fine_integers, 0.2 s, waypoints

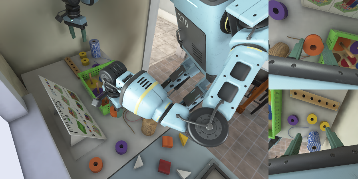R 605 -267 867, 1 0 -100, 78 -62 0, 64. L 485 202 780, 0 1 -100, 36 -93 -1, 48. Base. Camera 534 567 1327, -22 -63 -75, -96 26 6
60482,-26716,86746,-28292,-13652,-142,6420,48473,20187,77960,-30820,-5669,-85,4796,0,0,0

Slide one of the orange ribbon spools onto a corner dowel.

60472,-26716,86749,-28290,-13651,-145,6420,49791,16088,80646,-30819,-5680,-88,4333,2,14,3
